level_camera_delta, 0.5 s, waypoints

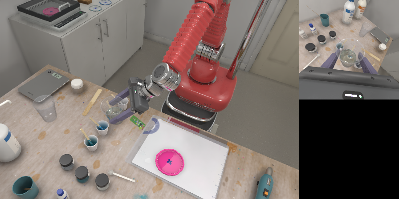R -99 661 544, -69 72 0, -15 -14 98, 76. Camera 843, 5 73 68, 100 -7 0

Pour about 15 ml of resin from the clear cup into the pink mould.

R618506468508489495496
